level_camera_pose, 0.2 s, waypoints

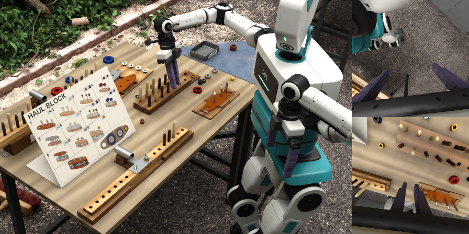R 52 1171 1741, 23 96 -17, 46 5 88, 22. L 358 998 1104, 0 100 0, 21 0 -98, 128. Base. Camera 1319, 3 61 79, 100 -5 0
R513793685523596483546505588022 L589749526500600500521500402128 B500500500

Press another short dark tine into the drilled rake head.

R513795710527592473568501573022 L590749526500600500521500402128 B499500500
